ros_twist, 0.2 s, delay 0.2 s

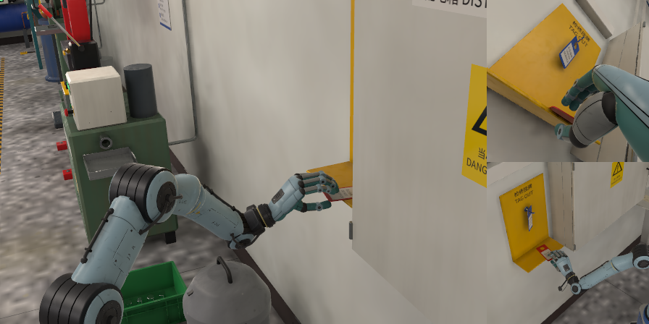R 937 -228 3, 55 -79 -26, 15 -21 97, 35, tips 18 29 148, 25 82 149, 5 82 149, -15 83 145, -33 85 130. Camera -407 -640 693, 83 40 -39, 41 -91 -6

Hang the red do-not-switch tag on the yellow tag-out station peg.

twist: {linear: {x: 0.000, y: -0.003, z: -0.002}, angular: {x: 0.00, y: 0.00, z: 0.00}}
gripper: {position: 0.035}
thumb: {thumb_x: 0.000, thumb_y: 0.000, thumb_z: 0.000}
index: {index_x: 0.000, index_y: 0.000, index_z: 0.000}
middle: {middle_x: 0.000, middle_y: 0.000, middle_z: 0.000}
ring: {ring_x: 0.000, ring_y: 0.000, ring_z: 0.000}
little: {little_x: 0.000, little_y: 0.000, little_z: 0.000}
